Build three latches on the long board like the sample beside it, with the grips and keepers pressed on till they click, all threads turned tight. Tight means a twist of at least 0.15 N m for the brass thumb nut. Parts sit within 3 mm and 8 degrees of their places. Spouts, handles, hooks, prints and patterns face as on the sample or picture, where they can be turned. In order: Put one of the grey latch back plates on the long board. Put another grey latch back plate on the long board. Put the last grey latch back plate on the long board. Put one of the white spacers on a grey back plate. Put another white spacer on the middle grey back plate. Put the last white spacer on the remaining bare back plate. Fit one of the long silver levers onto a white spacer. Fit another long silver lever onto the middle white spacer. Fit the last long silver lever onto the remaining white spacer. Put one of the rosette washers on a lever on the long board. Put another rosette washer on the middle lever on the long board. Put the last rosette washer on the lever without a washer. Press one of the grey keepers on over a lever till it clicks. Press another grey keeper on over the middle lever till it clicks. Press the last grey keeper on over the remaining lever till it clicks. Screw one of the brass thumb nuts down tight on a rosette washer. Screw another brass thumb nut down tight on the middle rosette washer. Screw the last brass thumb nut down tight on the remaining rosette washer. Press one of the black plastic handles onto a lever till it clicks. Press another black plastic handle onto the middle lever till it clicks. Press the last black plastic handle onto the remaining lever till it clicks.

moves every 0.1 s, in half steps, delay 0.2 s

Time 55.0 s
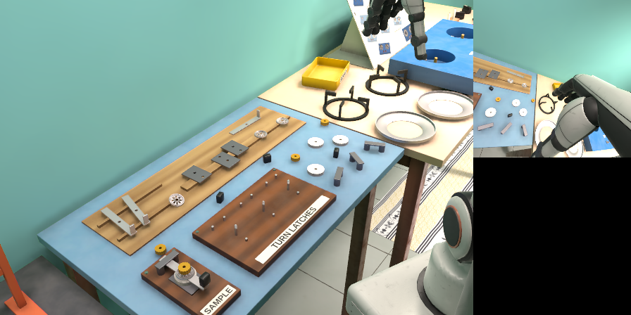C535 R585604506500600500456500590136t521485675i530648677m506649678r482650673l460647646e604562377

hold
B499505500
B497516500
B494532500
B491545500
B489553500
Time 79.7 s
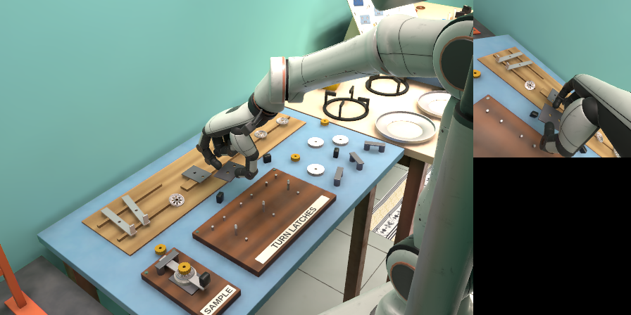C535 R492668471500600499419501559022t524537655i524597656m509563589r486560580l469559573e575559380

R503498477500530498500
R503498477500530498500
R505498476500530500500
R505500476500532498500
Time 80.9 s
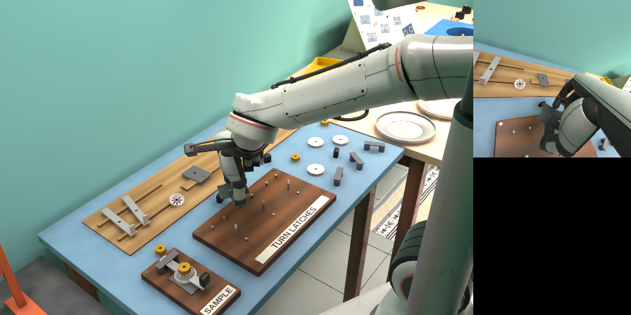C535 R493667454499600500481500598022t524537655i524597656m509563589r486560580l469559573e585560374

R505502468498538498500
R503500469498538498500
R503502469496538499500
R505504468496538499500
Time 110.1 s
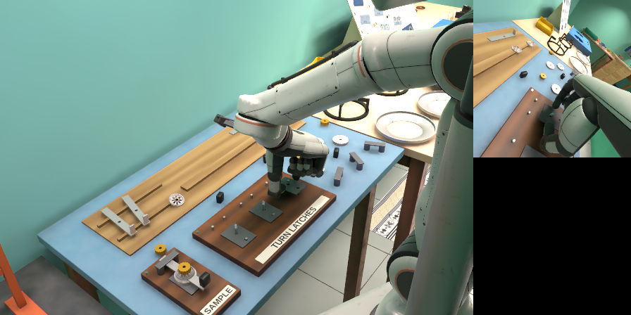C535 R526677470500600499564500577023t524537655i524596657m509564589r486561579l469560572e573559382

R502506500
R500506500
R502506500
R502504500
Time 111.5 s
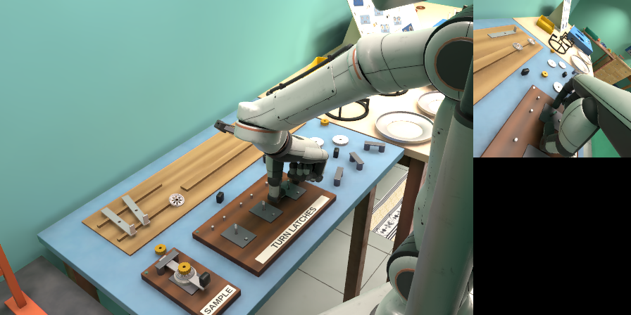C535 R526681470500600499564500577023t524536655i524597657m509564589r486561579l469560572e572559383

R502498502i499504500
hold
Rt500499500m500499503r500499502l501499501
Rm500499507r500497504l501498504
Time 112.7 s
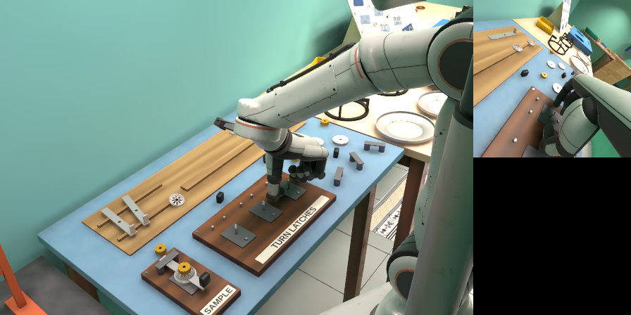C535 R526678470500600499564500577029t524532655i523601657m509562604r486557592l469557582e573559382

R554470576500504500500
R562488585502504500500l501499501
R565496588502504500500
R565502588502504500500
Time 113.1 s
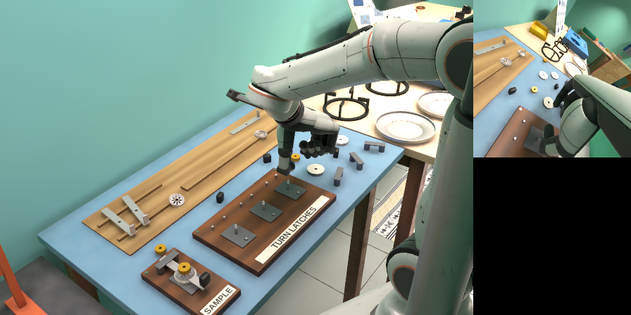C535 R534668481500600499566501575028t523532655i523601657m509562605r486557594l469556583e574559381

R563502588504506499500
R563504588
R562508586503504497500
R562518586503506497500
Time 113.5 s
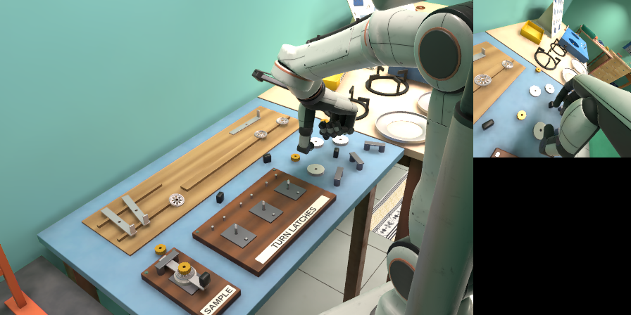C535 R547668501499600499568502573028t523532655i523601657m509562605r486557594l470555584e571559389

R560528583
R548540567504504499500
R535546547
R520542526
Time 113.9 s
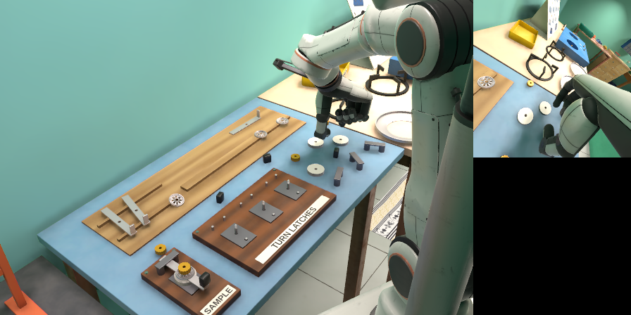C535 R560672519499600499570501571028t523532655i523601657m509562605r486557594l470555584e568562403

R508532510
R502516502
hold
R500500498
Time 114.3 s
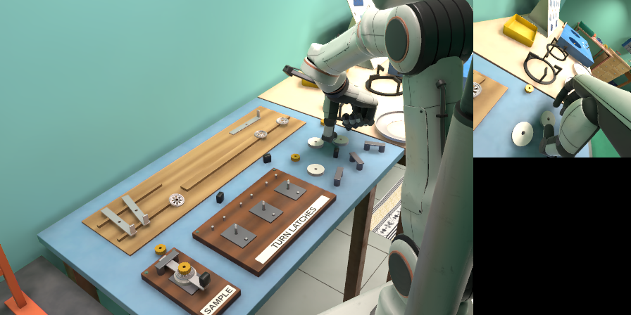C535 R565680526499600499571501570028t523532655i523601657m509562605r486557594l470555584e568565412

hold
hold
hold
R500500498500502500500
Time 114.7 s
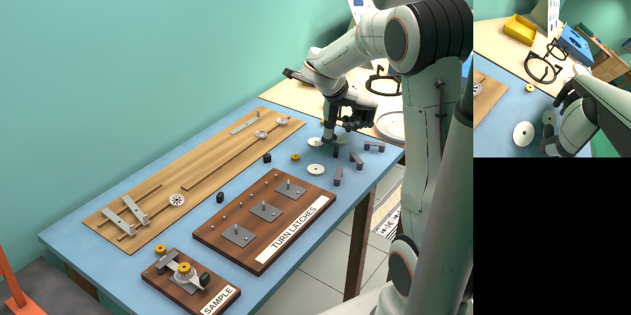C535 R565681526500600500571500570028t523532655i523601657m509562605r486557594l470555584e568565412

R498504498
R497508497
R497508497
R500506498
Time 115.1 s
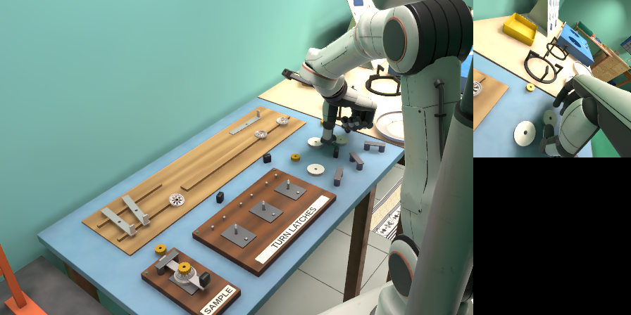C535 R565682526500600500572500570028t523532655i523601657m509562605r486557594l470555584e567565413

R502506500
R502506500
R502504498
hold
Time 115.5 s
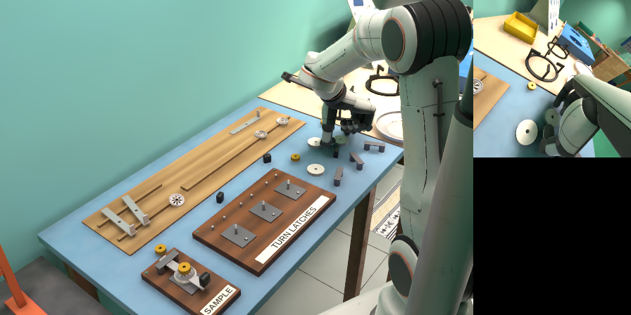C535 R565684526500600500572500570028t523532655i523601657m509562605r486557594l470555584e567566413

hold
hold
Rt501508500i501495500
hold
Ri501496500
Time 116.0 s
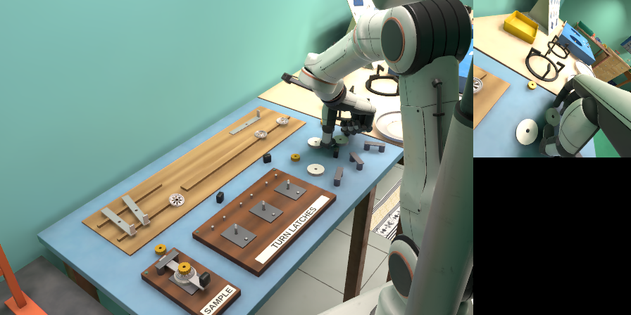C535 R565684526500600500572500570028t524532655i523601657m509562605r486557594l470555584e567566414

Ri501494500
hold
Rt500499499i500498499r500500499
Rt500503497i500497497m500500497r500500496l500501497
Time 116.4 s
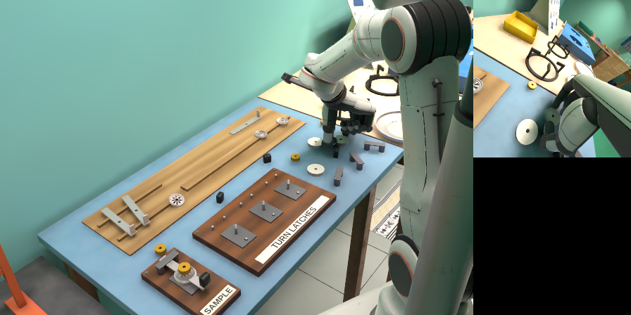C535 R565684526500600500572500570019t524538655i524595657m509562605r486557594l470555584e567566414

Rt500507497i500495497m500499495l501501496
Rr500500496l501501496
Rt500508498i501492498m500500495r500500496l501501497
Rt501508498m500500495r500500496l501501497
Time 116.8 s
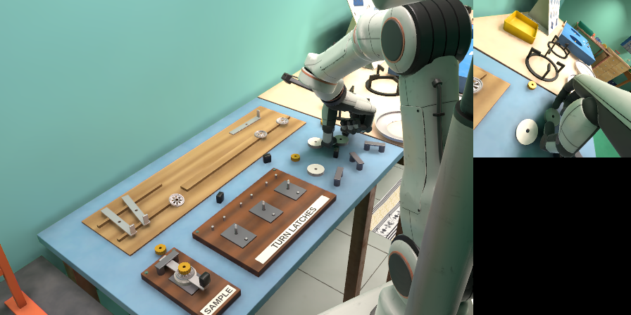C535 R565684526500600500572500570019t524538654i524595656m509561601r486557590l470556581e567566414

Rm500500496r500501496l500501497
Rm500500496r500501496l500501497
Rm500500496r500501496l500501497
Rm500500496r500501496l500501497
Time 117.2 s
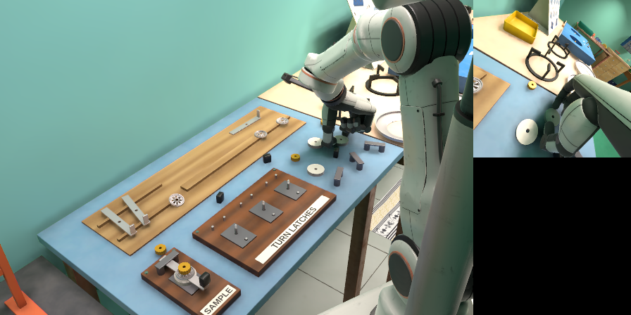C535 R565684526500600500572500570019t524538655i524595657m509561595r486558585l470558577e567566414

Rm500501497l500501497
Rm500502498r499502498
hold
Rm500502499r499502499
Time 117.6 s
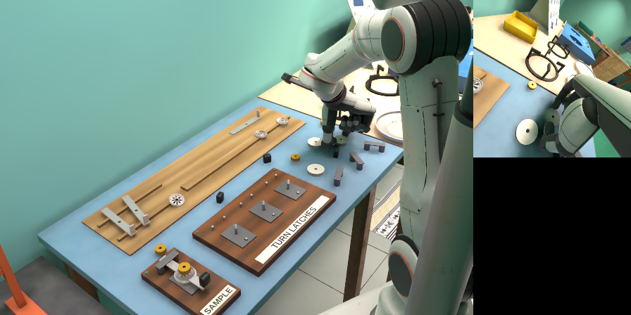C535 R565684526500600500572500570019t524538655i524595657m509562590r486559581l469559573e567566414

hold
R500496498
R500492498
R499482496
R493458489500504500500
R485438477500508500500
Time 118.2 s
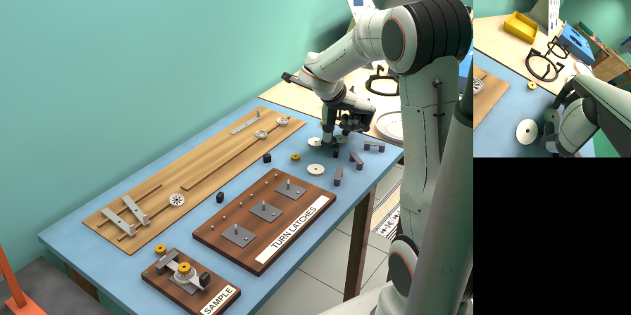C535 R565683526500600500572500570020t524538655i524595657m509564589r485561580l469559572e567566413

R469436454500512500500
R452444433498516500500
R441460419498518500500
R438476414498518498500
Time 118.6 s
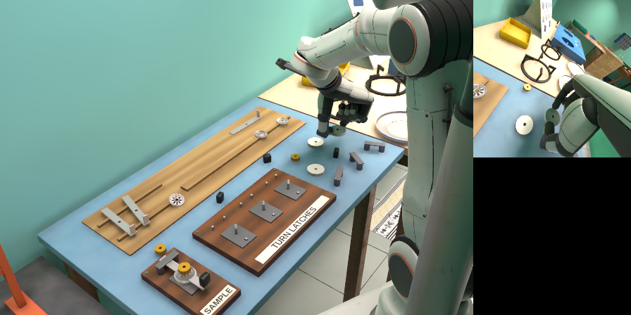C535 R560671519500600501576500564020t524538655i524595657m509564589r485561580l469559572e567563406

R438488414498518498500
R438494414496518501500
R435498410496518501500
R435502412496518501500
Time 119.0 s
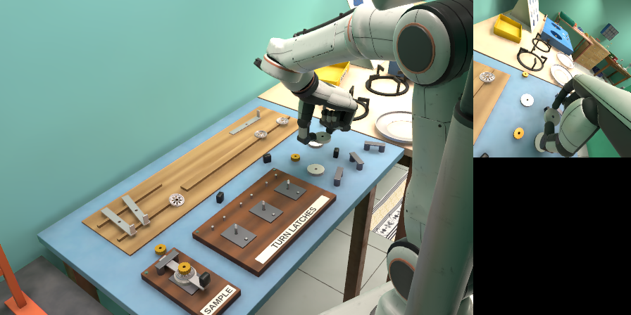C535 R547666501501600502585498553020t524538655i524595657m509564589r485561580l469559572e567561396

R438506414496518501500
R440508413497518503500
R448510423497514503500
R458514440496512501500
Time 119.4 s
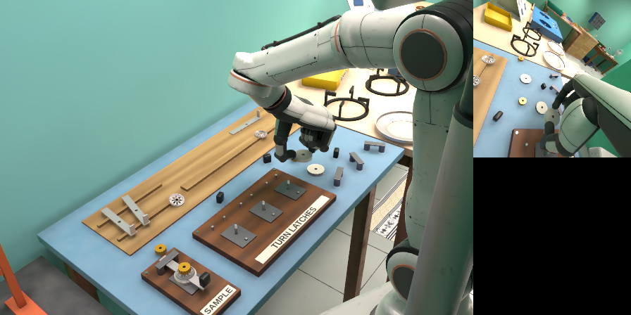C535 R533667483501600502591498541020t524538655i524595657m509564589r485561580l469559572e566560392

R473518463496508501500
R485516481496504501500
R496510491
hold
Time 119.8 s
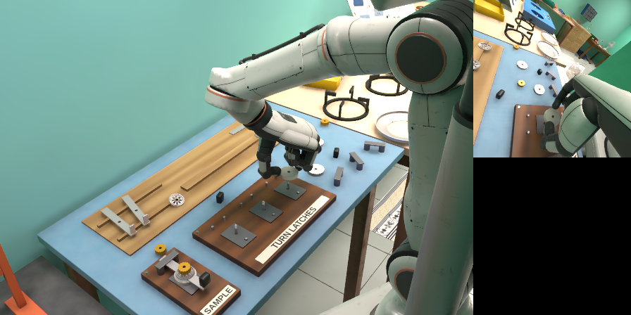C535 R525670472501600501594499534020t524538655i524595657m509564589r485561580l469559572e563560391

R502500500498500502500
hold
hold
hold
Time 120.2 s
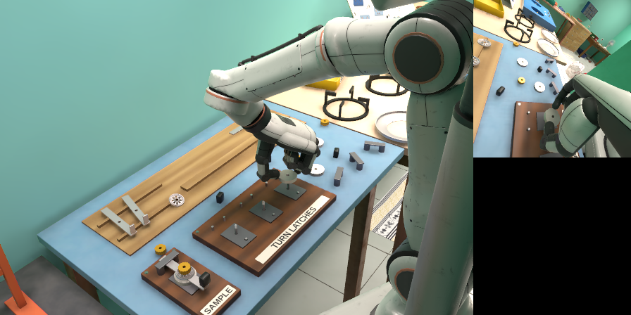C535 R525671471500600500594500534020t524538655i524595657m509564589r485561580l469559572e563560392

R502502500
R502506502
hold
R502502502
R502502500
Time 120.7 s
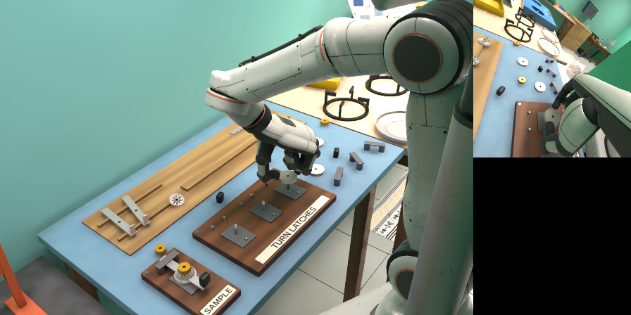C535 R525672471500600500594500534020t524538655i524595657m509564589r485561580l469559572e563560392

R502502500
R502502500
R502504500
R502504500
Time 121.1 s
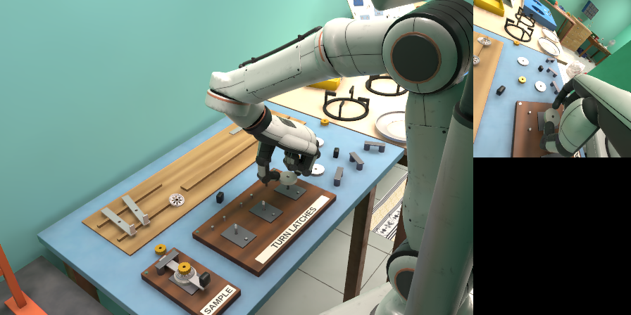C535 R525672471500600500594500534020t524538655i524595657m509564589r485561580l469559572e562561392

R502504500
R502506500
R502508500
R502510500
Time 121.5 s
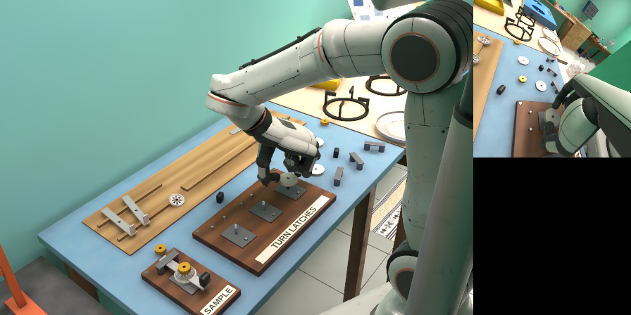C535 R525674471500600500594500534020t524538655i524595657m509564589r485561580l469559572e562561393

R502510500
R502510500
R500508500
R500510500
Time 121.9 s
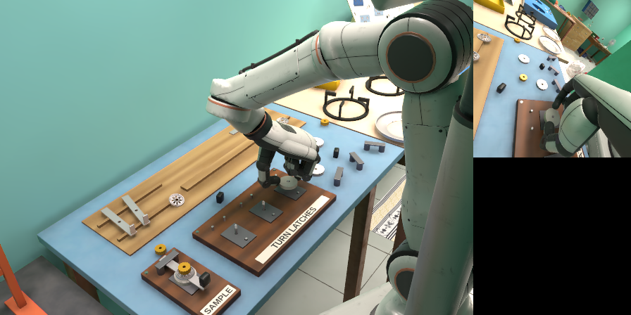C535 R525676471500600500594500534020t524538655i524595657m509564589r485561580l469559572e561561393

R502510500
R502510500
R502506500
R502504500
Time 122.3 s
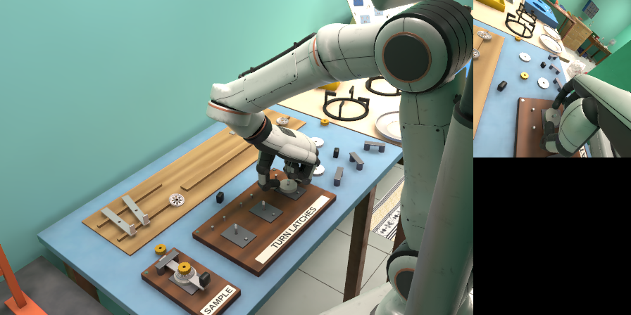C535 R525678471500600500594500534020t524538655i524595657m509564589r485561580l469559572e560561394

hold
R502498500
hold
hold
hold
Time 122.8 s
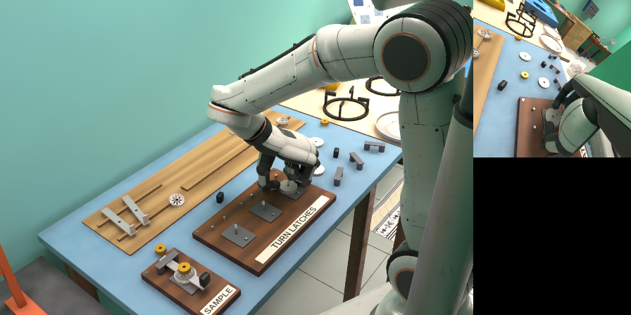C535 R525679471500600500594500534020t524538655i524595657m509564589r485561580l469559572e560561395

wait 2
Rr500501499
Rt500504499i501496499
Rt500499500i500501500r500499500
Rr500499500
R502496500t500498500i500502500
R502488500t500497500i500503500m500500501r500500501l500500501
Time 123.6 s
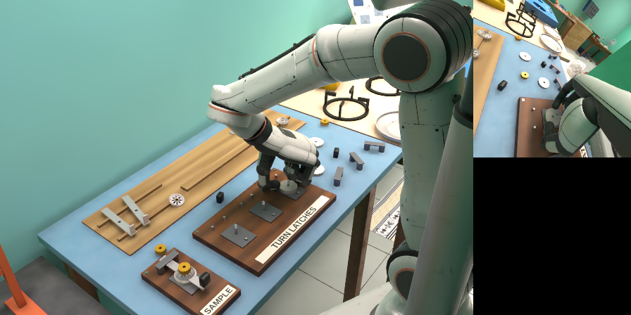C535 R525679471500600500594500534021t524538655i524595657m509564589r486560580l469559572e560561394

R502478502500502500500t499495500i499506500m500499507r500499502l500499502
R516466517500508500500m500499508r500498508l501497507
R533460536500516500500m500500508r500498506l501498504
R547470555500524500500i500500499m500499508r500499504l501498507
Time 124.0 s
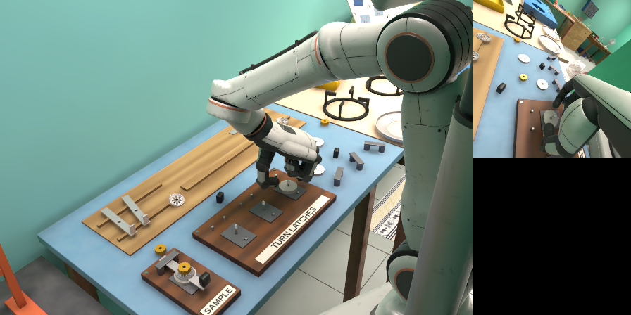C535 R525676472500600500595500532027t524533655i523600657m509563594r486559582l469559574e561561394

R558488565500528500500m500499507r500500503l501499506
R561506570500528500500m500499505r500500503
R558520565502526498500r500500503
R544536550502522498500r500500503l500500501
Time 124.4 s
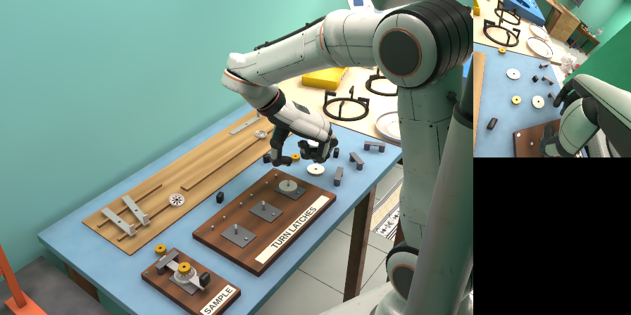C535 R536671484499600499599501515029t523532655i523601656m509562604r486558589l470556583e561562398

R527546531502516500500r500500503
R514538515502510500500
R507526505r500499501
hold
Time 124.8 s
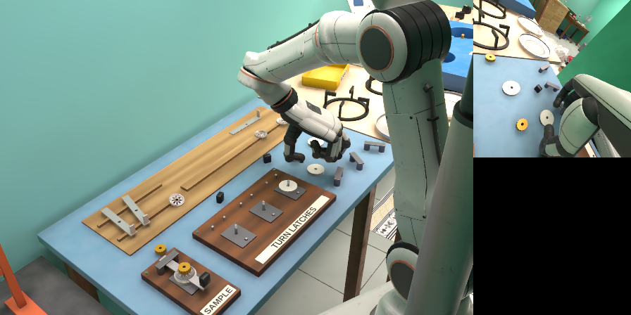C535 R544679494500600499600500500028t523532655i523601656m509562605r486558593l469556584e558565409

R502502498502500500500
hold
hold
R502502498
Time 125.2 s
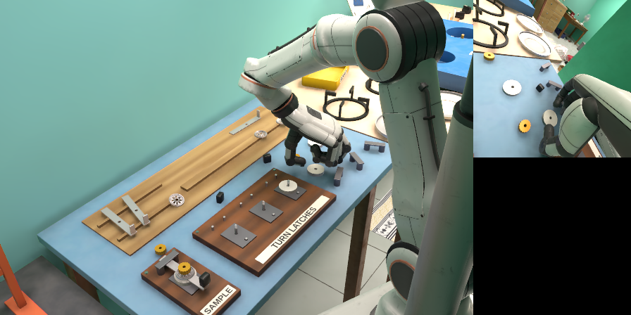C535 R544681494500600500600500499028t523532655i523601656m509562605r486557593l469556584e557566411

R502506498
R502508498
R502508500
R500506500
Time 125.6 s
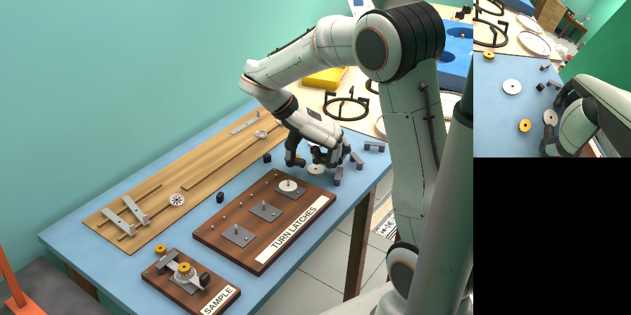C535 R544682494500600500600500499028t523532655i523601656m509562605r486557593l469556584e557566411

R500506500
R502504498
R502504498
hold
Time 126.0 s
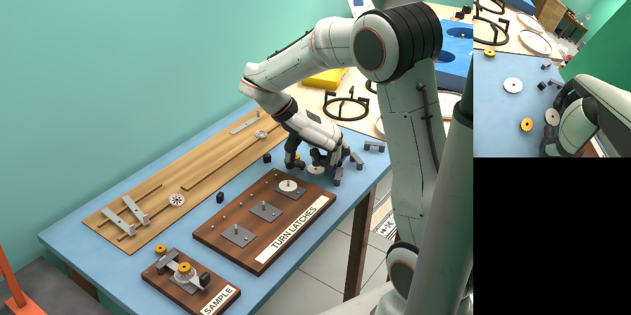C535 R544684494500600500600500499028t523532655i523601656m509562605r486557593l469556584e557567412

hold
R502498500t500506499i500497500
Rt501508499i501495500
Rt501506500
Rt501503500i501495500
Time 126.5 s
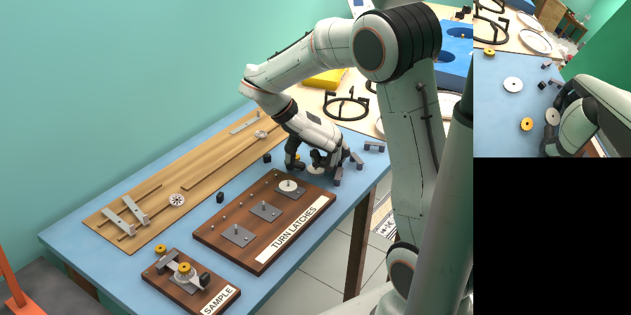C535 R544684494500600500600500499027t523533655i523600656m509562605r486557593l469556584e556567412

Ri500495500
Rt500499499i500499499
Rt499503498i500497498m500500497r500501497l501500498
Rt500506498i501495498m500499495r500500496l501501496
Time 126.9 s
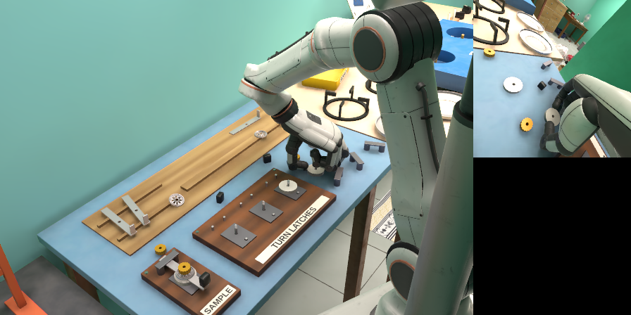C535 R544684494500600500600500499019t524538655i524595657m509562605r486557593l469556584e556567412

Rr500500496
Rt501508498i501493498m500500495r500500496l501501496
Rm500500495r500500496l501501497
Rm500500496r500501496l501501497
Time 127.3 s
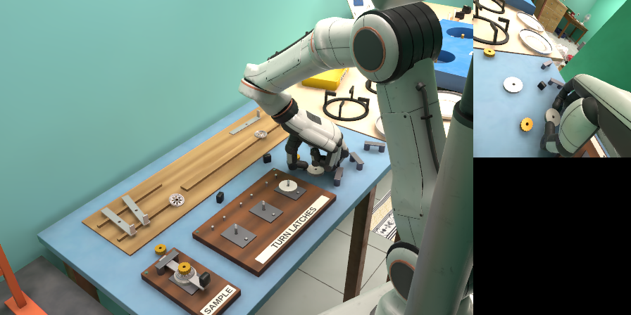C535 R544684494500600500600500499018t524538654i524594656m509561601r486557589l470556581e556567412

Rm500500496r500501496l500501497
Rm500500496r499501496l500501497
R502492500m500500496r499501496l500501497
R500482498m500501497l500501497
